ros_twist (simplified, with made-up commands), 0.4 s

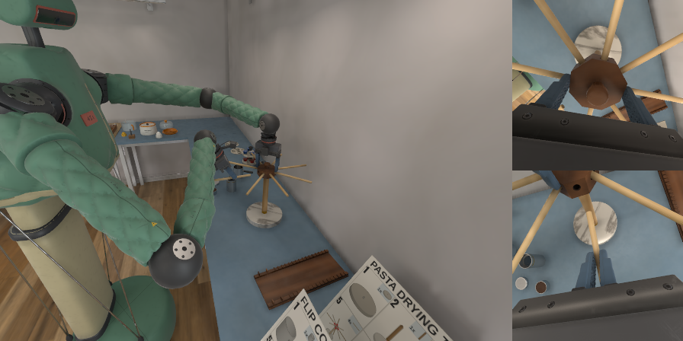R 655 -46 281, 53 5 -84, 9 -100 0, 8. L 818 -18 293, 0 0 -100, 79 -61 0, 83. Base. Camera 534 -930 789, 22 85 -48, 97 -23 3

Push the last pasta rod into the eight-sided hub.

right_twist: {linear: {x: 0.060, y: 0.024, z: 0.012}, angular: {x: -0.02, y: -0.02, z: 0.04}}
right_gripper: {position: 0.000}
left_twist: {linear: {x: 0.000, y: 0.000, z: -0.001}, angular: {x: 0.00, y: 0.00, z: 0.00}}
left_gripper: {position: 0.073}
cmd_vel: {linear: {x: 0.000, y: 0.000}, angular: {z: 0.000}}
